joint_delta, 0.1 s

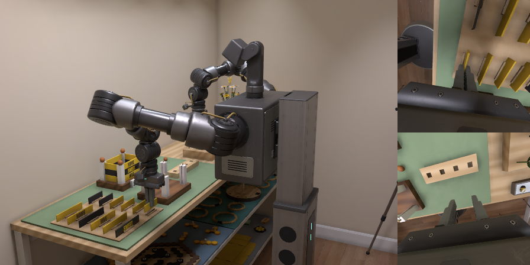R joints 127 46 -123 120 -73 18 -20, 455 -335 190, 0 0 -100, -1 -100 0, 37. L joints 108 24 -125 130 -59 -4 100, 398 193 57, 0 0 -100, 100 0 0, 3. Torso joints 688. Base. Camera -464 1445 727, 44 -86 -25, -89 -45 -2

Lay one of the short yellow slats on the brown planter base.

R499501499500501498499500 L565489531513493574487498 T501 B500500500
